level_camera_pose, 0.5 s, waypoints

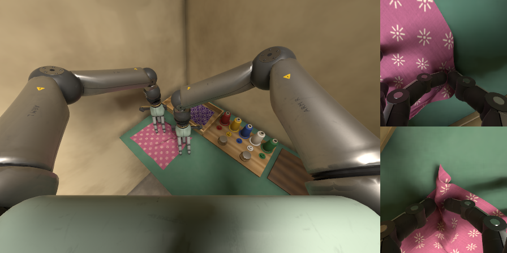R -36 643 350, -1 100 1, 9 1 -100, 8, tips 0 -18 143, 23 89 140, 0 8 143, -23 90 139. L -181 640 476, 0 100 0, -6 1 100, 0, tips 0 12 144, 23 -78 145, 0 -3 143, -23 -78 145. Base. Head 0 56. Camera 1459, 0 83 56, 100 0 0
R491661338499600501509501400008t500500500i500500500m500500500r500500500 L455660369500600500494501600000t500500500i500500500m500500500r500500500 B500500500 E500500

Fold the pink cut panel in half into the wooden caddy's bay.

R491661337499600501509501400014t500499502i500504497m500505503r500503498 L455660369500600500494500600000t500487494m500516492
